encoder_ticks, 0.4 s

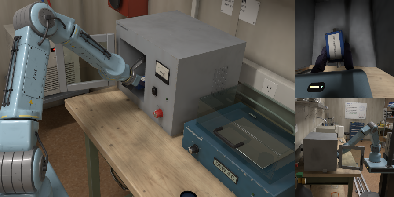R joints -62 42 -41 108 1 -12 -142, 621 286 985, 79 10 -61, 13 -99 1, 41. Torso joints 520. Camera -26 -685 1646, 48 70 -53, 84 -55 4
1342,2530,1579,3282,2063,1914,430,41,520

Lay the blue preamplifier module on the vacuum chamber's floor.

1403,2566,1619,3209,2037,1932,438,32,520
